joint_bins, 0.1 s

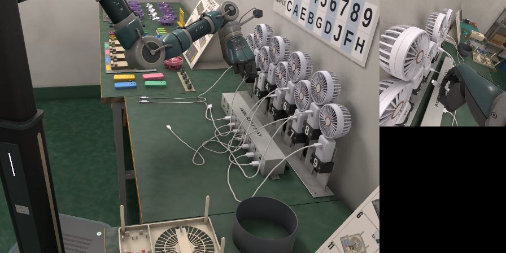R joints 1 29 41 88 -21 -106 114, 254 -657 981, 13 -32 -94, -93 -37 0, 0, tips 18 38 106, 19 52 108, 7 45 63, -10 43 56, -22 42 51. Torso joints 877. Base. Camera -937 -696 1470, 85 17 -51, 22 -97 4

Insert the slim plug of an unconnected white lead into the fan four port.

130 130 128 124 128 130 128 0 127 127 128 128 128 128 128 128 128 128 128 128 128 128 128 128 128 128 128
